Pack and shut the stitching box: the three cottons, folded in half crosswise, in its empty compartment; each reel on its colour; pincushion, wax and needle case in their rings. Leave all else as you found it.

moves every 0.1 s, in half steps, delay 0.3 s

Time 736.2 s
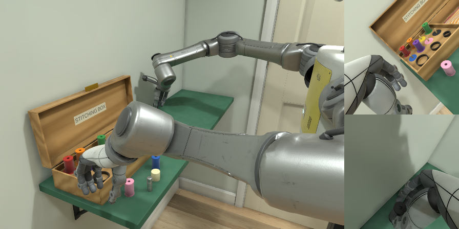C523 R480615548476597510515493599023t515531634i525571635m506570635r489570631e564538547 L462596361490599500579508440038t514476634i525423635m507422635r489421632e548529283

Rt501509497i499496498m500499499
Rt500508498
Rt500508498i500493498m500497499r500499500
Rt500508498
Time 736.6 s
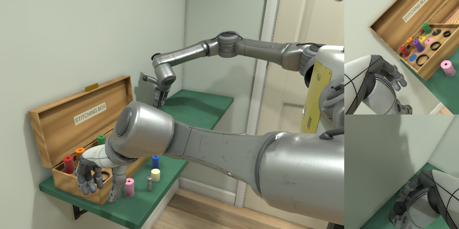C523 R480615548476597510515493599021t516532633i525571635m506570635r489566631e564538547 L462596361490599500579508440038t514476634i525423635m507422635r489421632e548529283

Rt500508498
R503496500t500509498i499494499
R503486500t500509498
R506472499t500509498
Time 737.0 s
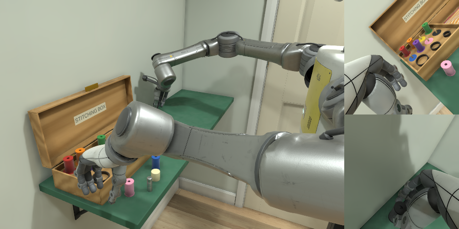C523 R480615548476597510515493599020t516533633i526570635m506569635r489565631e564538547 L462596361490599500579508440038t514476634i525423635m507422635r489421632e548529283

R509456492t500509497i499493498m500497499
R512444481t500510497
R516438462t500509497
R521440446t500509498
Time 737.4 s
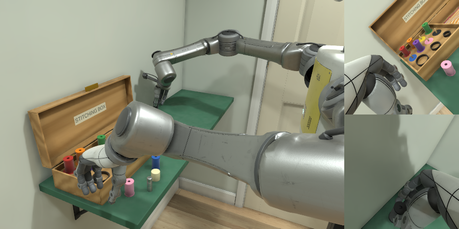C523 R481610547476597510515493599020t516533634i525570635m506569635r489565631e565535548 L462596361490599500579508440038t514476634i525423635m507422635r489421632e548529283

R521442436t500509498
R518448431500498500500t500510498
R508464423497490500500t500510498
R498480418497482500500t500510498e479500479
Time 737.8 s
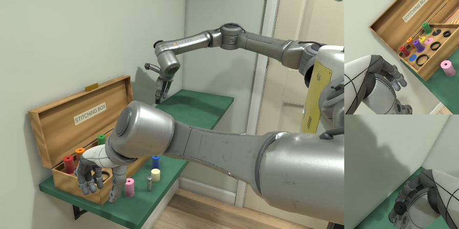C523 R484597536475596511515493599020t516532634i525570635m507569635r489565631e565528547 L462596361490599500579508440038t514476634i525423635m507422635r489421632e548529283

R490492414499478502500t500510497e472502471
R486494413499476502500t500510497e471498468
R487494412499474502500t500510497e471500468
R488494413499474502500t500510497
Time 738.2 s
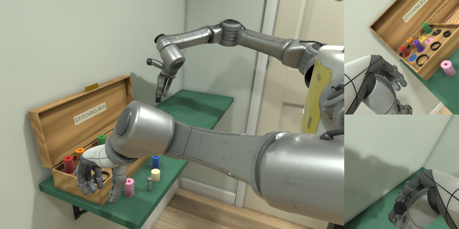C523 R484592519474596507504494600020t516533634i525570635m507569635r489565631e561525542 L462596361490599500579508440038t514476634i525423635m507422635r489421632e548529283

R487496415499474502500t500510497 L503498502
R484496412499474502500t500510498
R480496414499478502500t500510498
R477498415500482500500t500510498
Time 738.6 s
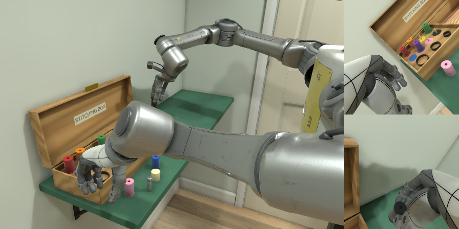C523 R480592500472596501485494599020t516533634i525570635m507569635r489565631e555525535 L462596361490599500579508440038t514476634i525423635m507422635r489421632e547529283

R474500415500484497500t500510497
R472500415500486497500t500510497
R470500417500486497500t500510497
R472498418501484498500t500510497
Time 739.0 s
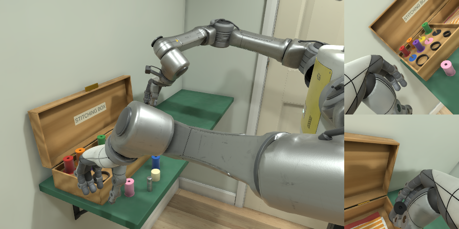C523 R475592481473596498471494596020t516533634i525570635m507569635r489565631e547525524 L462596361490599500579508440038t514476634i525423635m507422635r489421632e547529283

R472498418501484498500t500510497
R472500418500486497500t500510497
R469502416498488499500t500510497
R468502417500490500500t500510498
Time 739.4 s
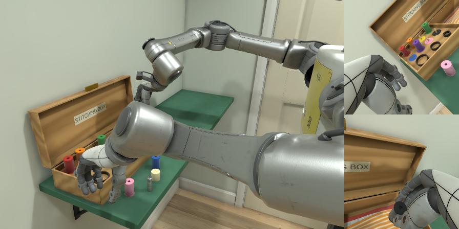C523 R468592463476597496461494592020t516533634i525570635m507569635r489565631e541526509 L462596361490599500579508440038t514476634i525423635m507422635r489421632e547529283

R463504419t500510498
R463506424t500510498
R464506435t500510497
R470506450t500510497
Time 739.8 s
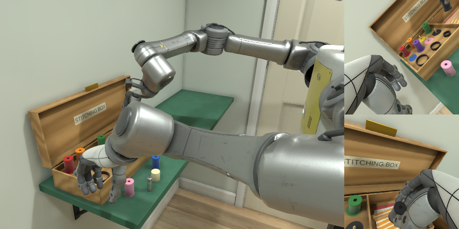C523 R460593445478598495455495589020t516533634i525570635m507569635r489565631e536528492 L462596361490599500579508440038t514476634i525423635m507422635r489421632e547529283

R481504465t500510497
R489504479t500510497
Rt500510497
Rt500510497
